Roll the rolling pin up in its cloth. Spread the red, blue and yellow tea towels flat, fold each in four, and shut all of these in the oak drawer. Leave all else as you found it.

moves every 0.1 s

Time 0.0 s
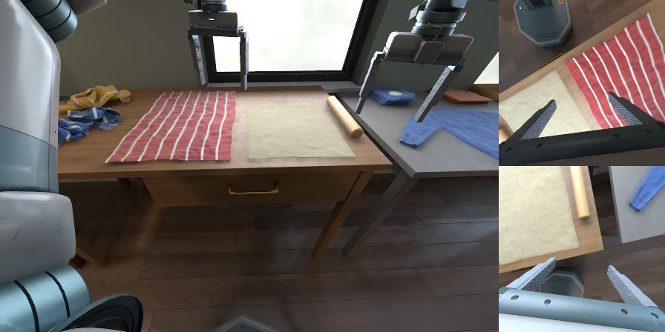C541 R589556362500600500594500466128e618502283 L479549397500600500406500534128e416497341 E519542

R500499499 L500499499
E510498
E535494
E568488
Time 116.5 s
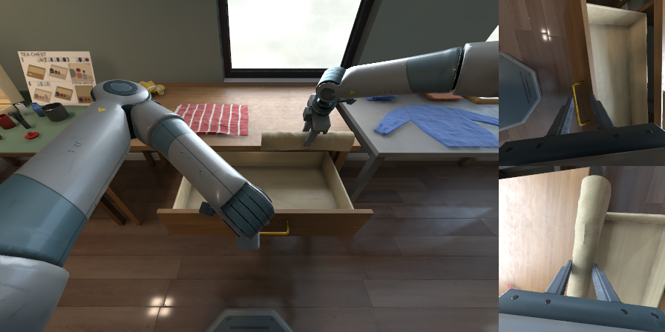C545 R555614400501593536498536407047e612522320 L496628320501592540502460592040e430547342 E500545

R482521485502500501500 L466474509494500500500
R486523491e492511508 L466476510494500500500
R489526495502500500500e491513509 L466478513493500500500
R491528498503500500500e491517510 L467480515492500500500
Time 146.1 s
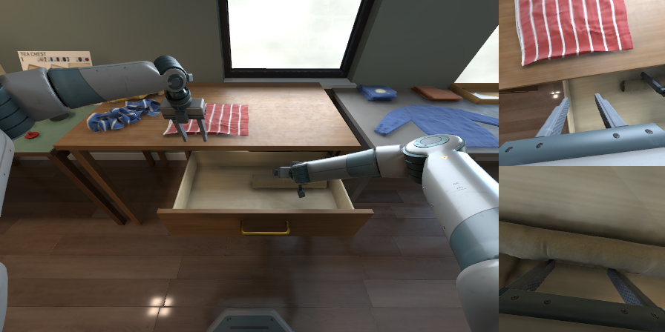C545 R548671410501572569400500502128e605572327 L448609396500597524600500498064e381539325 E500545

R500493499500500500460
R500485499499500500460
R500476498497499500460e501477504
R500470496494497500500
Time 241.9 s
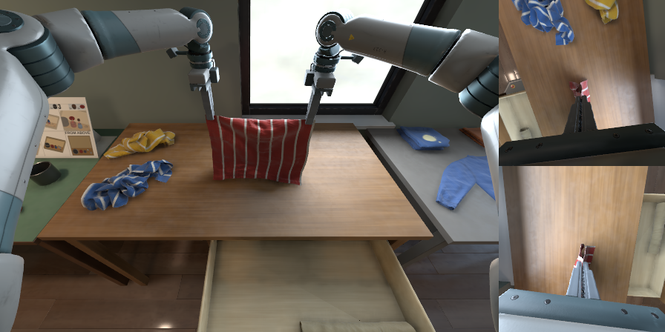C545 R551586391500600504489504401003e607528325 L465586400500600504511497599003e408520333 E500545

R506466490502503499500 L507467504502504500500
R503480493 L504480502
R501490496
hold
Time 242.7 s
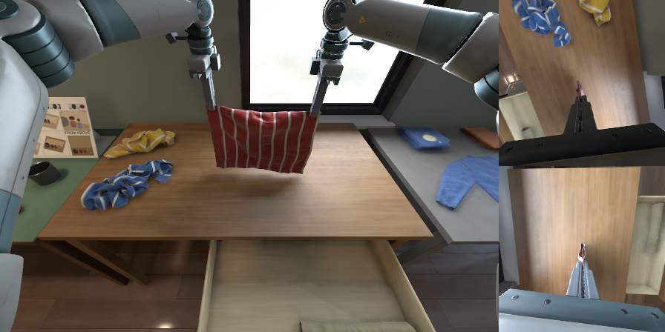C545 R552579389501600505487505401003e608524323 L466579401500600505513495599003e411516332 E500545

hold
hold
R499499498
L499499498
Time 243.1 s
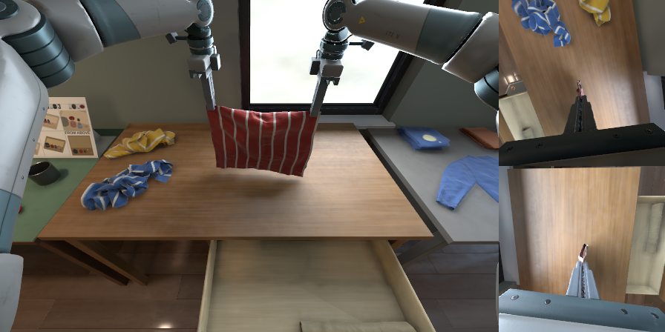C545 R552579389501600505487505401003e608524323 L466579401500600505513495599003e411516332 E500545

hold
hold
hold
hold
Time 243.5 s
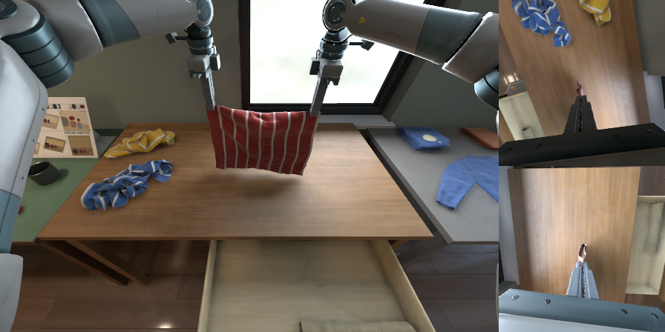C545 R552579389501600505487505401003e608524323 L466579401500600505513495599003e411516332 E500545

hold
hold
hold
hold
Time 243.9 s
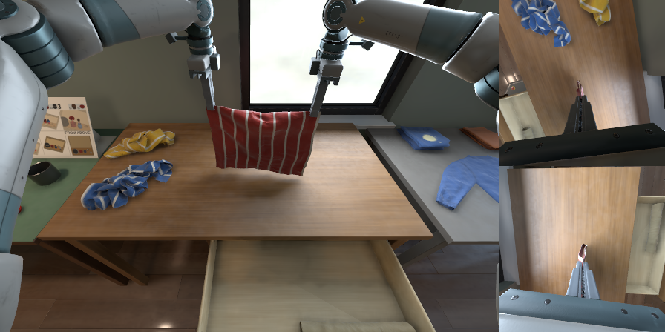C545 R552579389501600505487505401003e608524323 L466579401500600505513495599003e411516332 E500545

hold
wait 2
R501499496501502500500 L502499501501502500500
R502499492501504500500 L504499503502503500500
R505498487502506500500 L508499506503506500500
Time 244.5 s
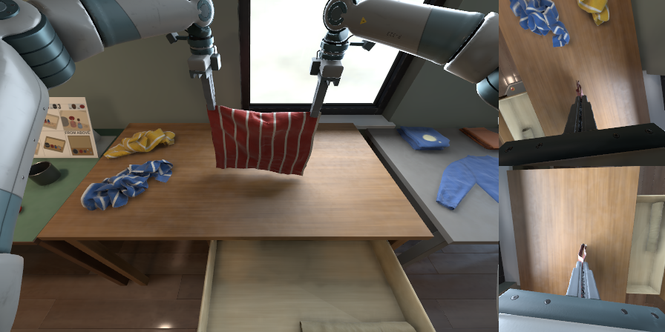C545 R553579388501600506485506401003e610524322 L467579402500600506515494599003e411516332 E500545

R507498483503508499500 L511498508504507501500
R509498478503510499500 L515498511505510502500
R510498474504512498500 L519498513506512502500
R511498471504514498500 L522498514506514502500
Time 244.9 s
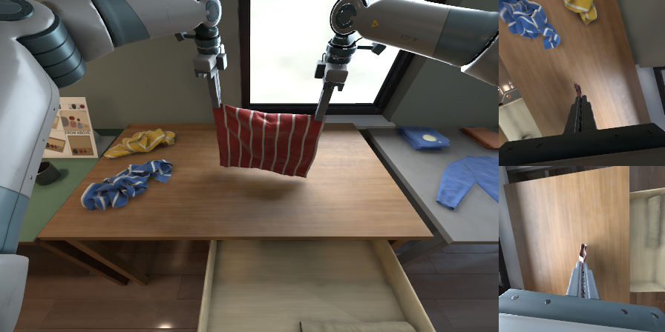C545 R555579382503600509474510404003e616523318 L472579405499599511526490596003e416517334 E500545

R510498470505515498500 L524498514507514502500e523502505
R510498469505515499500 L526498513507515502500e524501505
R509498469505515498500 L527498511507515502500e523501504
R509498469505515498500 L528498509507515502500
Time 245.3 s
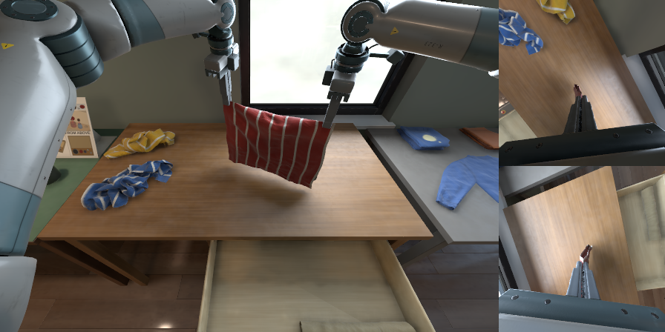C545 R559579372507599515458517411003e623521312 L480579410499598518542484589003e423517335 E500545

R507498470504516498500 L529499507507515501500
R507499470503516497500 L530499505507514500500
R506499470503516496500 L532499503507514498500
R506498470503515495500e502490494 L534499502507514498500
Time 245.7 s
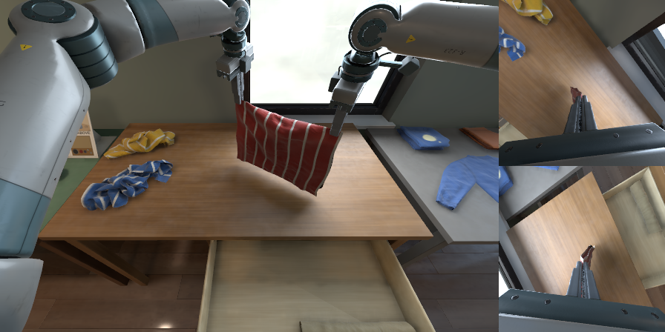C545 R561579362514597518442523422003e626519308 L491579413502597526557478579003e428517336 E500545

R506498470503515495500 L535498502506515497500
R506498470502515495500 L537498501506515497500e516505503
R506499470502516495500 L538498501506514497500e518505503
R506499471502516495500 L539499501506514497500e519506503
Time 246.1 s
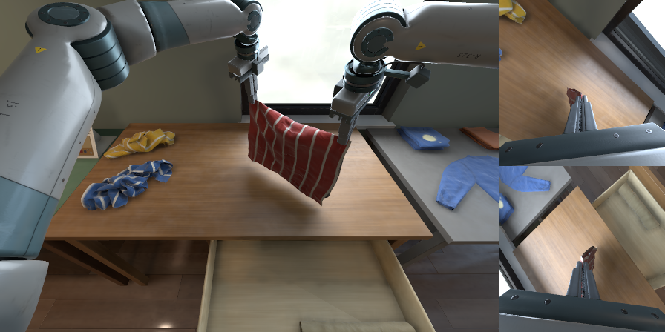C545 R564579352523596518430529434003e626516306 L504578414510594531569471566003e432518337 E500545

R505498471503515495500 L540499501506514497500e520508503
R504498471503515495500e494484498 L541499501506514497500e521509503
R504498471502515495500e491478496 L542499500507514497500e522510504
R503498472502516495500e490478497 L543498500507515497500e523510503
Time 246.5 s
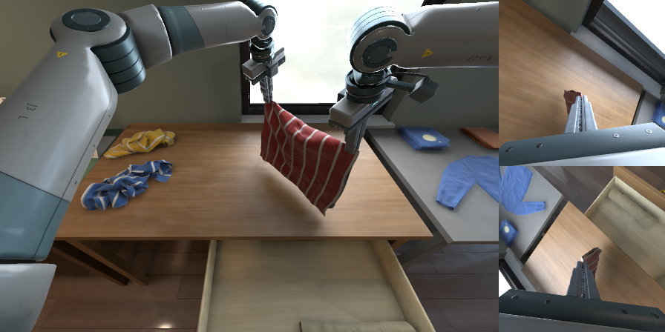C545 R566578342531594516422535449003e625510305 L519579414519592535578464552003e439521337 E500545

R503499473502516495500e489483499 L543499499506515497500e524511502
R502499474502516495500e489481499 L543499499506515497500
R502499475502515496500e485479498 L544500499505514497500
R500500475501516496500e487481499 L544500496504515497500
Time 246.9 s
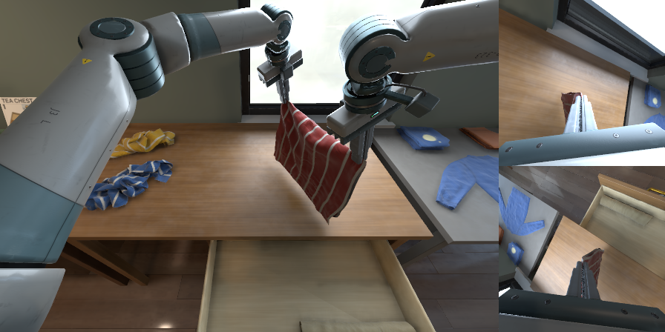C545 R567578334539591512416541465003e621503304 L534579414528589537584459535003e447523338 E500545

R500501475500516497500e489488501 L544501494503515497500
R500503476500516497500 L545503490502516498500
R500504477500516498500 L546505488502515498500
R500506478499516498500 L546506486501515498500
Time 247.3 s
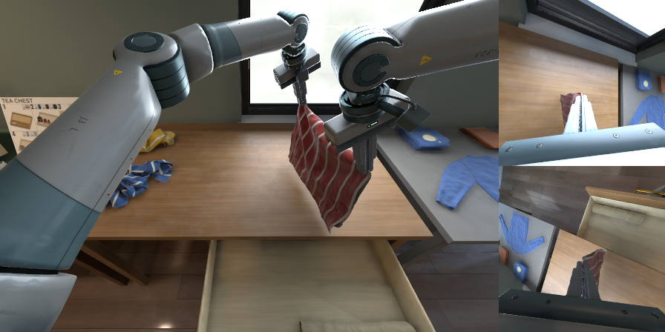C545 R567580326544590505412544482003e618499304 L550580412536587533588456518003e458528337 E500545

R500506480499515498500 L543506486501514497500
R499506483499513498500 L537505486501512498500
R498505486500511498500 L531504488501510498500
R498503489500508499500 L524503490501508498500
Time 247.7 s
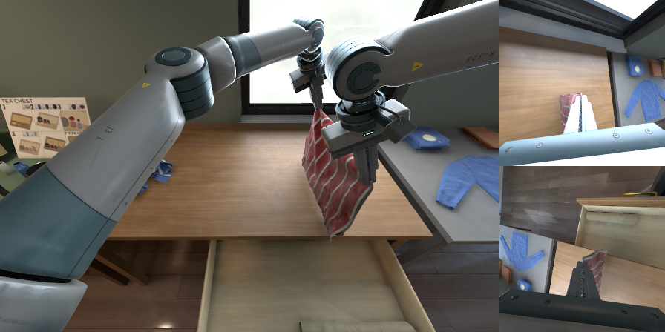C545 R567582320546589497411546497003e615499306 L564582407543586527589454504003e469533335 E500545

R499502491500506499500 L517502492501506498500
L510500494
hold
hold
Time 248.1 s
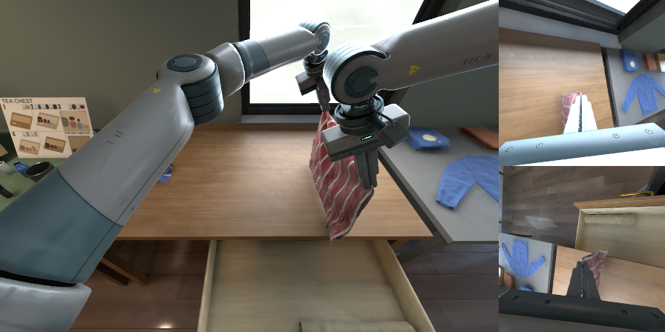C545 R567583318547588494412547501003e615499306 L569583406546585525588453499003e472534335 E500545

hold
L498499498
hold
hold
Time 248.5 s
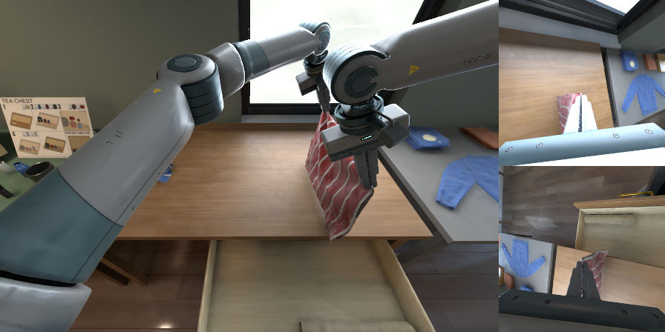C545 R567583318547588494412547501003e615499306 L569583406546585525588453499003e472535335 E500545

hold
hold
hold
hold
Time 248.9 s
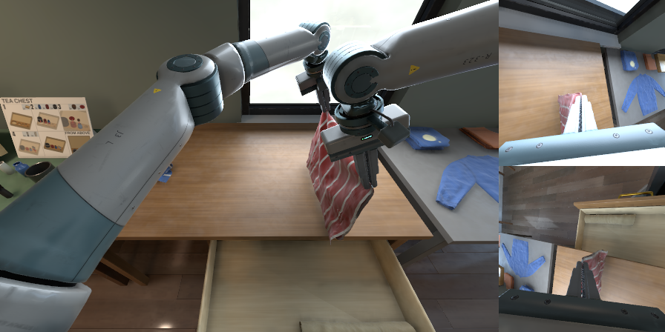C545 R567583318547588494412547501003e615499306 L569583406546585525588453499003e472535335 E500545

hold
hold
hold
hold
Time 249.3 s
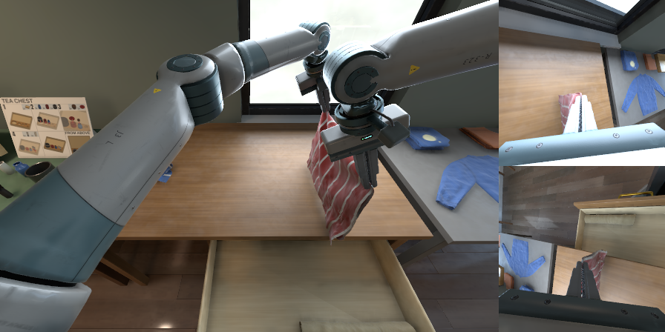C545 R567583318547588494412547501003e615499306 L569583406546585525588453499003e472535335 E500545

hold
hold
hold
hold
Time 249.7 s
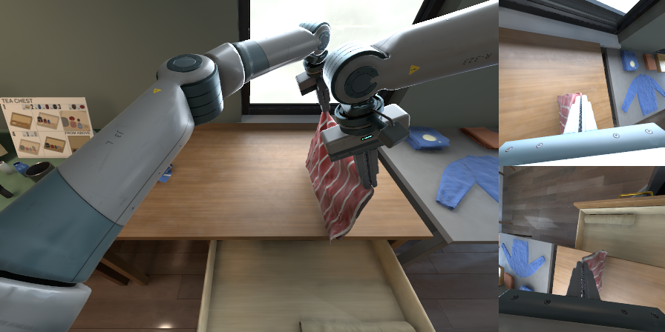C545 R567583318547588494412547501003e615499306 L569583406546585525588453499003e472535335 E500545

R492500498 L492499498500501500500
R484500498501500500500 L484500498e487498505
R473503497 L473503497499501500500
R465506498 L465506497498501500500
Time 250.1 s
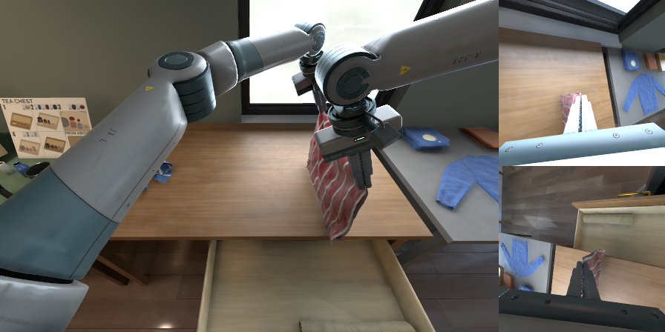C545 R563583318546588495412547502003e610498309 L565584406545585525588453499003e466534336 E500545

R462515498501499500500e461500524 L461515497
R461524498 L461523498498501500500
R463531498 L462530498498501500500
R463533499 L463533498498501500500
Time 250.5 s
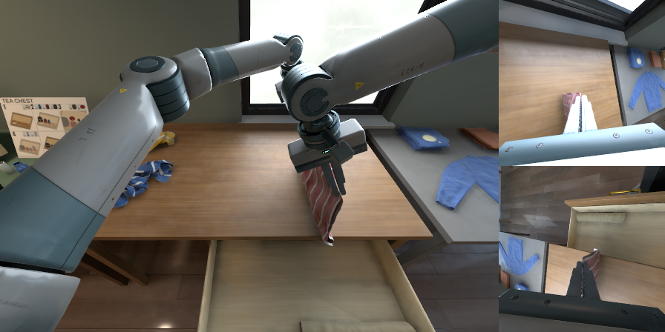C545 R551591318547588496412547501003e597499318 L552591405546586523588453499003e452537340 E500545

R463534499501500501500 L463534498497502501500e469520505
R463534499 L463534498497502501500e472519504
R464535498502499501500 L463534499497502501500
R464535498 L464535498497501500500
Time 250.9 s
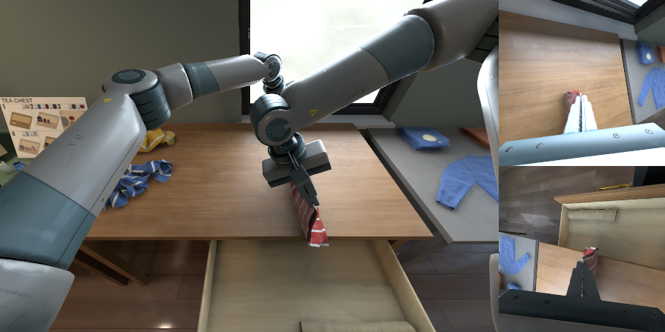C545 R538603318547588497412547501003e582506327 L540603405545587519589454499003e441543341 E500545

R465535499 L464535499497501501500
R465535499501500501500 L465535499497502501500
R465535499501500502500e461527515 L465534499497502501500
R465535499502499502500e461526513 L465535498497502501500
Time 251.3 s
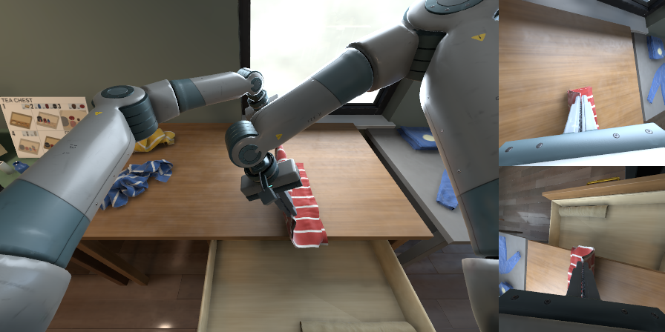C545 R526615318546589498411546502003e568514333 L528615406545588515589455499003e431551342 E500545

R465535499e460527511 L465535498
R465535499 L465535498497502500500
R465535499 L465535499497502500500
R465535499 L465534499496502500500e483521495
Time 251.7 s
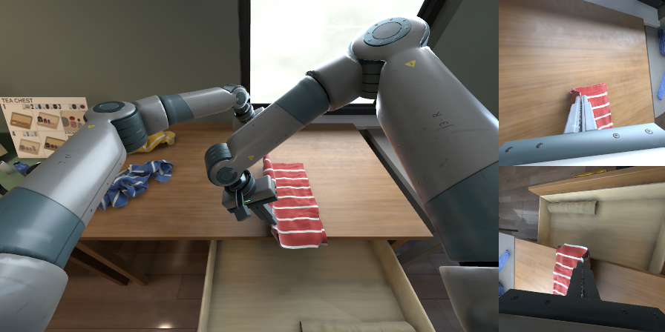C545 R514628318546589499411546501003e554524337 L516628406545589511589455499003e423559341 E500545

R466535499 L465534499497502500500
R466535498 L465534499497502500500
R465534499501499501500 L465534498497502500500
R465534499 L466534498496501501500
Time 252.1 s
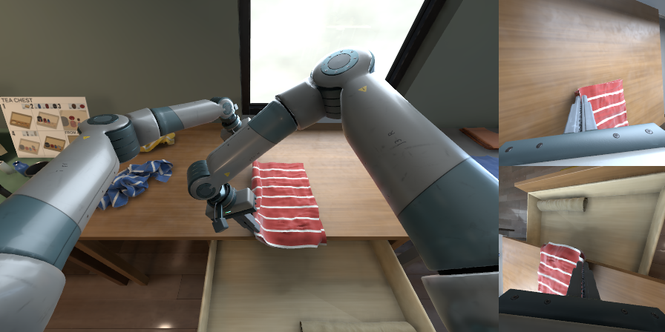C545 R502640318546589499411546501003e541535338 L504640406545589506589455499003e417566339 E500545

R467532499 L468532498497501501500
R471529499 L471529499497501501500
R477524499501500500500e480528497 L476523499498501500500
R483518499e490531499 L482517499
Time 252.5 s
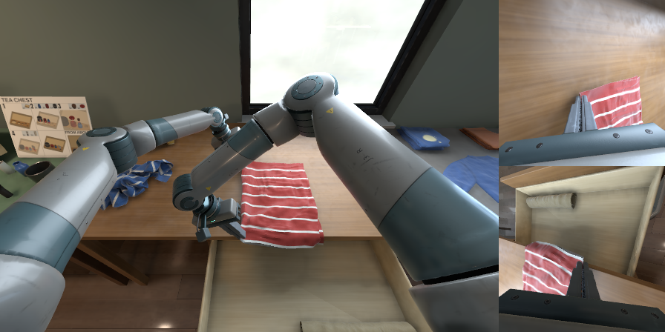C545 R492650318546589500411546501003e530545336 L493651406545589502589455499003e413573337 E500545

R490510499e497523500 L490509499
R496504500501500501500e502514501
Re500504500 L500500498500501501500
hold
